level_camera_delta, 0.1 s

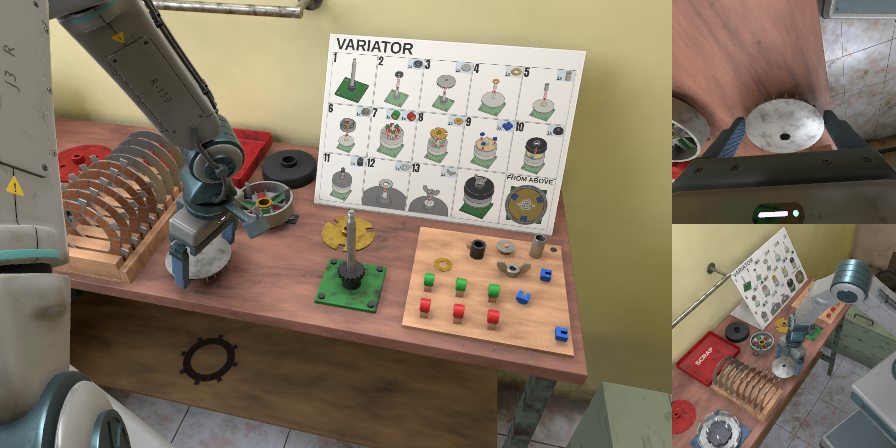R -216 553 584, -23 96 13, -48 0 -88, 101. Camera 578, -1 64 77, 100 2 0

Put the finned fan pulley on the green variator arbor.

R526450495500500500491
